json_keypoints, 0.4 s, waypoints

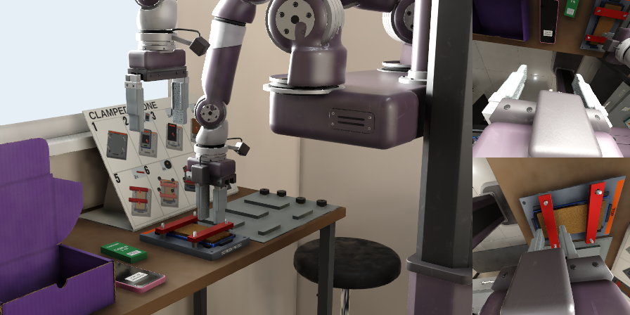R 373 63 68, 0 0 -100, 100 5 0, 32. L 310 270 303, 0 0 -100, 0 -100 0, 94. Base. Camera -544 1087 497, 62 -75 -22, -77 -64 0
{"right": {"points": [373.3, 62.7, 187.8, 347.4, 61.3, 67.7, 399.5, 63.8, 67.8]}, "left": {"points": [310.4, 270.4, 423.0, 310.2, 213.3, 303.1, 310.2, 327.3, 302.9]}, "base": [0.0, 0.0, 0.000]}

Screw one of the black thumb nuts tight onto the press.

{"right": {"points": [369.4, -69.7, 189.3, 338.5, -76.6, 69.4, 400.3, -63.0, 69.3]}, "left": {"points": [310.9, 269.9, 423.0, 310.6, 212.9, 303.0, 310.6, 326.9, 303.1]}, "base": [0.1, 0.0, 0.000]}
